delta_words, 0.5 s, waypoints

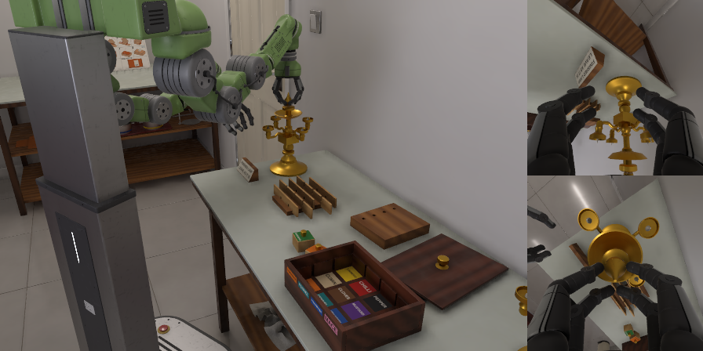R 77 440 1592, 0 100 0, 99 0 -10, 31, tips 18 -23 147, 18 24 147, -18 9 142, -18 -9 142. L -94 558 1667, 49 83 -27, 50 -1 87, 58, tips 18 37 147, 18 -37 147, -18 -37 147, -18 37 147. Base. Camera 1495, -1 42 91, 100 2 0

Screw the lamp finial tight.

R right 17 away 9 ccw 64 open 6t500496500i500503500m500516504r500484504 L right 0 tipaway 0 open 1i500500500m500500500r500500500 B500500500
